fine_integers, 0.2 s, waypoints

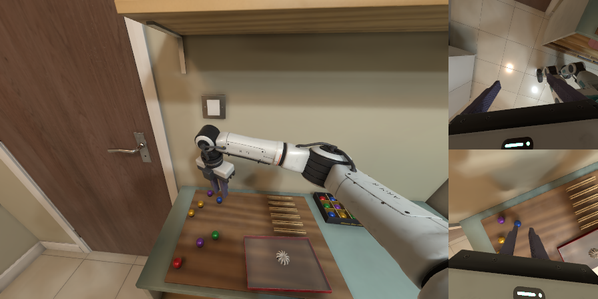R 558 -173 92, 10 -18 -98, -84 -53 1, 30. L 271 400 196, 0 0 -100, 0 -100 0, 128. Base. Head -21 30. Camera 155 -32 530, 81 -31 -50, -36 -93 0
55752,-17324,9189,26500,-14573,2689,3041,27069,39964,19580,-31406,-21,-8,12800,0,0,0,-3668,5225

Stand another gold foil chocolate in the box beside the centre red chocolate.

57747,-12577,8880,26408,-14553,3025,3041,27062,39965,19583,-31422,-20,-11,12800,-1,-1,1,-3652,5234
